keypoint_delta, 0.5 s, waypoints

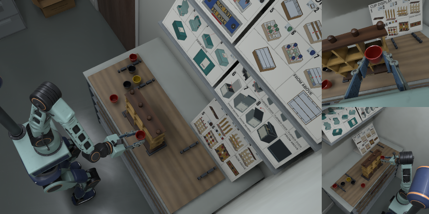R -15 1517 535, 74 49 47, 54 -1 -84, 47. Base. Camera 1744, 6 90 43, 100 -7 0

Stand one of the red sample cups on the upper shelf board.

R505502510505500492494501508
